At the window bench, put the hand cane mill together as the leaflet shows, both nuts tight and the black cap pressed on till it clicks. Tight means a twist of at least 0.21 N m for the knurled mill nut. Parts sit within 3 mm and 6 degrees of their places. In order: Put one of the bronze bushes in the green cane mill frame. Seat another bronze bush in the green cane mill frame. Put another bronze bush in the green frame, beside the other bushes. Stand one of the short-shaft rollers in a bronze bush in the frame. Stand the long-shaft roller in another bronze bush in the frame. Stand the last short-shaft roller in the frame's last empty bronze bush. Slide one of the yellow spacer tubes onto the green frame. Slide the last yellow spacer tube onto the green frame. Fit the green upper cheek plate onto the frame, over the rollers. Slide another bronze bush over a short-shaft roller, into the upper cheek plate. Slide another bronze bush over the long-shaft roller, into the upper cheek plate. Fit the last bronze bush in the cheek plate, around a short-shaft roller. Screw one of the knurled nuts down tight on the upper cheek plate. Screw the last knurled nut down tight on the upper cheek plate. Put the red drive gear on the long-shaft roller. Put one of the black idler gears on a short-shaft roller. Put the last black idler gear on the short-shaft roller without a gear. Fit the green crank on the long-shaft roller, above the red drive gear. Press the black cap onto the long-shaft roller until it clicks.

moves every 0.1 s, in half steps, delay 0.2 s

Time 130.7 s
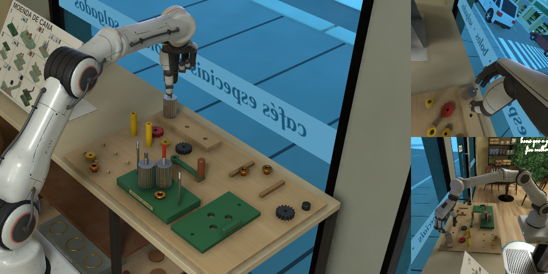C534 R485753691499600497501503600057t521527677i534606678m509605678r486557594l470556584e433679573

R499510504
R499504502502500501500
hold
hold
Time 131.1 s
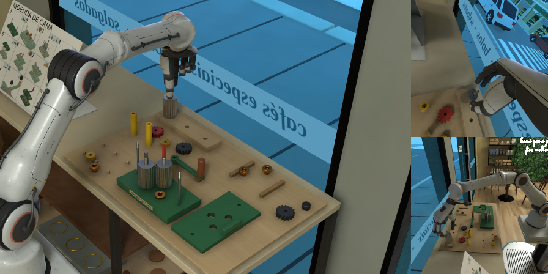C534 R485757694500600498500502600057t521527677i534606678m509605678r486557594l470556584e434681575

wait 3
R501498496
hold
R501496496
hold
hold
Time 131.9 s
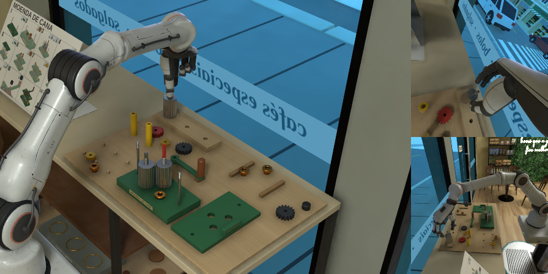C534 R485757694500600499500501600057t521527677i534606678m509605678r486557594l470556584e434681575

R499518496t500503500i500496500m500497500
R499540496t500506500i500494500m500494500
R499550496i500494500
R499542498t500505500i500494500m500494500
R499524498t500504500i500494500m500494500
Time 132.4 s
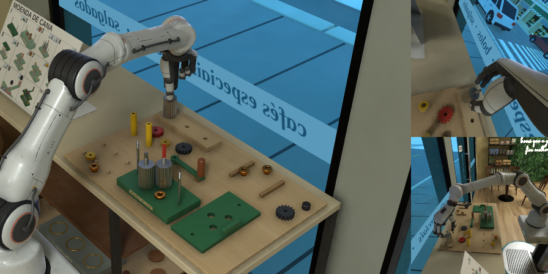C534 R485761694500600499500501600051t521530677i534603678m509603678r486557594l470556584e434682575

R499508496t500504500i500494500m500494500
R501498496t500505500i500494500m500499500
Rt500505500i500499500
Rt500505499i499495499m500495499
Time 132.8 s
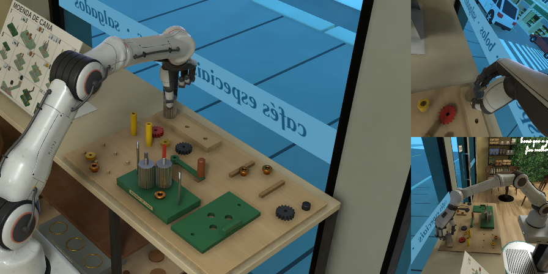C534 R485768694500600499500501600039t522536677i534596679m509596679r486557594l470556584e435683576

Rt501515496i498491497m500490497r500501497l500500497
Rt501521494i498487496m499487495r500500496l501500496
Rt502522494i498487496m499487495r500500496
Rt502524493i498486496m499487495r500500496l501501496
Rt502527492i498485496m500486495r500500496
Rt502528491i498484495m500485494r500501496l501501497
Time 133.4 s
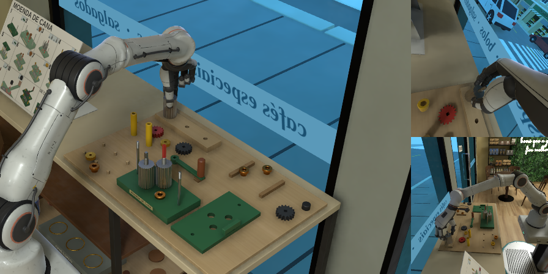C534 R485768694500600499500501600035t521538677i534594678m509595678r486557590l470556581e435683576

Rr500501496l500501497
R499492496r499501496l500501497
R499468496
R500440494502504501500i498485496r499501496l500501497
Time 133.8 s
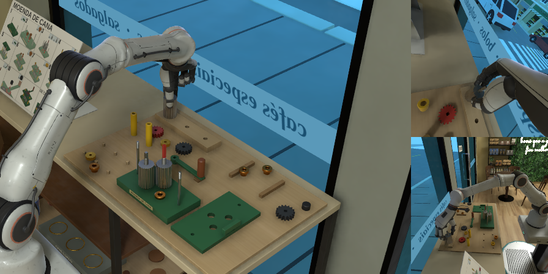C534 R485768694500600499500501600034t522539676i534594678m509595678r486558586l470557577e435683576

R500416471502510501500
R498412443500518500500
R497426418500532500500r500502499
R497440403500542500500
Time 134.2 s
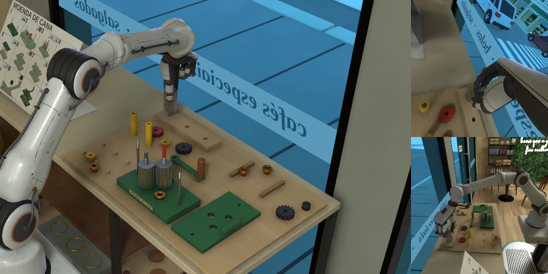C534 R485759691499600499504501600034t522538676i535594678m509595678r486559581l469559573e433679572

R498450395498542499500
R498452395498538499500
R497452397496536499500
R496452394496536499500
